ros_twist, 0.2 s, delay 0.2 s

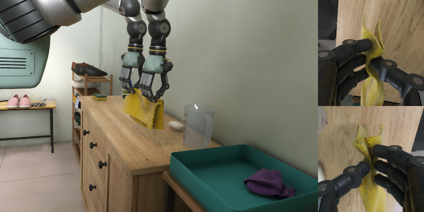R 483 -121 182, 0 1 -100, -100 3 0, 4, tips 0 -10 143, 23 10 145, 0 11 146, -23 10 145. L 480 36 184, -2 0 -100, 100 -2 -2, 3, tips 0 8 143, 23 -7 145, 0 -13 147, -23 -7 146. Base. Camera -19 -865 353, 56 80 -22, 82 -56 7

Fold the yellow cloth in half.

right_twist: {linear: {x: 0.035, y: -0.219, z: 0.019}, angular: {x: -0.02, y: -0.05, z: 0.63}}
right_gripper: {position: 0.000}
right_thumb: {thumb_x: 0.000, thumb_y: -0.011, thumb_z: 0.005}
right_index: {index_x: 0.000, index_y: 0.007, index_z: 0.002}
right_middle: {middle_x: 0.000, middle_y: 0.000, middle_z: 0.000}
right_ring: {ring_x: 0.000, ring_y: 0.002, ring_z: 0.006}
left_twist: {linear: {x: -0.059, y: -0.221, z: 0.021}, angular: {x: 0.01, y: -0.04, z: 0.61}}
left_gripper: {position: 0.000}
left_thumb: {thumb_x: 0.000, thumb_y: 0.000, thumb_z: 0.000}
left_index: {index_x: 0.000, index_y: 0.000, index_z: 0.000}
left_middle: {middle_x: 0.000, middle_y: 0.000, middle_z: 0.000}
left_ring: {ring_x: 0.000, ring_y: 0.000, ring_z: 0.000}
cmd_vel: {linear: {x: 0.000, y: 0.000}, angular: {z: 0.00}}
